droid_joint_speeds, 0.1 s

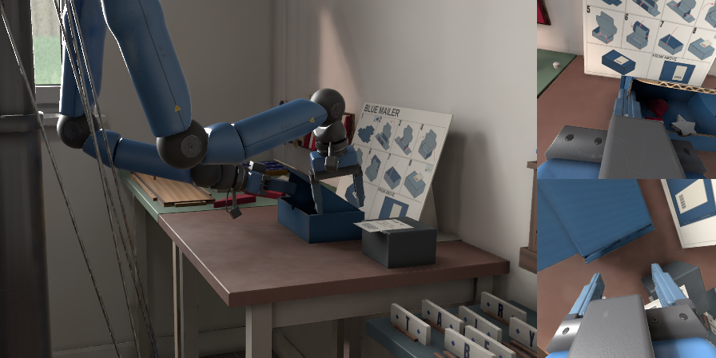R joints -8 11 96 8 -93 -66, 548 -123 101, 22 16 -96, 95 -27 17, 80. L joints -19 -15 93 -85 -18 87, 528 131 90, 97 -2 -23, -2 -100 -2, 2. Torso joints 721. Base. Camera -81 -1502 427, 32 93 -18, 95 -32 0

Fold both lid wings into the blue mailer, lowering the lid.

[-0.16, 0.39, -0.54, -0.27, -0.32, -0.41, 0.15, 0.00, 0.00, 0.00, 0.00, 0.00, 0.00, 1.00, 0.000, 0.000, 0.000, 0.00]
